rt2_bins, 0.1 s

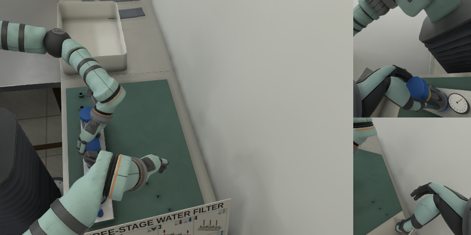R 537 -280 361, 0 0 -100, 89 45 0, 66, tips 13 0 105, 18 79 105, 3 78 105. L 403 -71 188, 0 0 -100, 70 72 0, 51, tips 16 -7 105, 18 -71 105, 4 -71 105. Base. Camera 462 -525 985, 25 53 -81, 96 -24 14

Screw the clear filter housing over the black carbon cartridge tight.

0 128 128 128 128 128 128 45 128 128 128 128 128 128 128 128 128 128 128 128 128 128 97 140 127 129 128 128 128 128 128 128 128 128 128 128
